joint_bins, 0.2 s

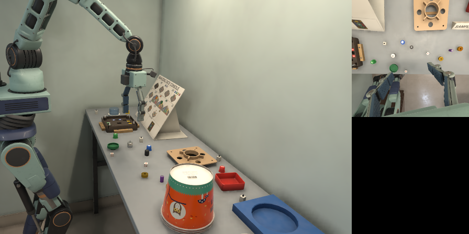R joints 72 32 32 104 -21 50 -33, 361 -350 198, 0 1 -100, 7 -100 -1, 106. Torso joints 416. Base. Camera -146 -1307 543, 58 76 -31, 81 -59 7

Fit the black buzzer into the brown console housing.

113 150 120 112 120 124 137 123 128 128 128 128
